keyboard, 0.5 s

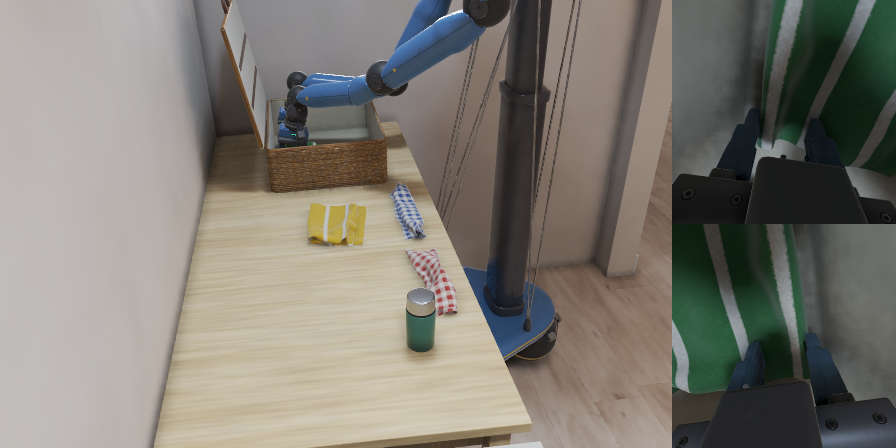R -222 884 2032, -24 97 -2, -97 -24 -6, 42. L -210 885 1884, -24 97 -2, 97 24 9, 46. Base. Camera 926, -3 52 86, 100 6 0

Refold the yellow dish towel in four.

R> a2 r7 L> a2 r8
